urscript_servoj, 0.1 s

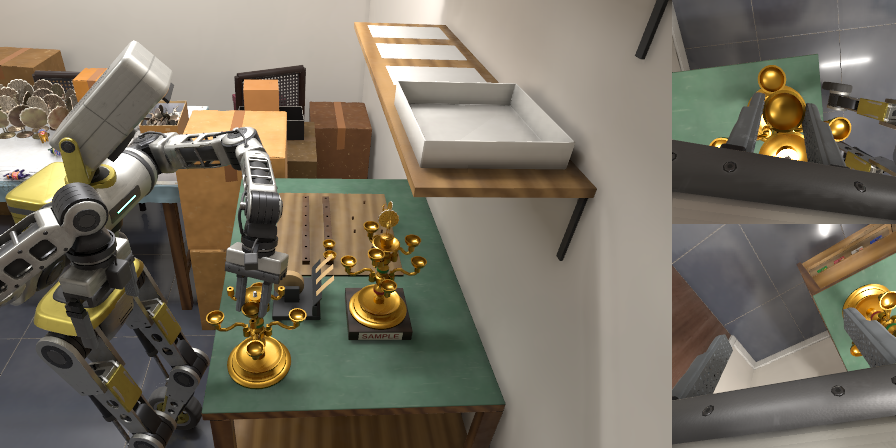R joints 156 73 -115 118 -54 115 -131, 280 -319 348, 0 0 -100, 0 100 0, 110. L joints 107 -6 -94 60 -62 77 -29, 456 -152 245, -4 -33 -94, -100 7 2, 38. Torso joints 429. Base. Camera 735 -818 966, -14 80 -58, 98 21 5
servoj([2.7251, 1.2765, -2.0055, 2.0621, -0.9480, 2.0094, -2.2861]) # right
rq_move(0) # right
servoj([1.8751, -0.1081, -1.6472, 1.0445, -1.0751, 1.3428, -0.5064]) # left
rq_move(168) # left
set_torso([0.429])
set_base([0.000, 0.000, 0.0000])

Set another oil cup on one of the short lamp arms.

servoj([1.8703, -0.1206, -1.6521, 1.0289, -1.0819, 1.3386, -0.5114]) # left
rq_move(191) # left
set_base([0.000, 0.000, -0.0003])
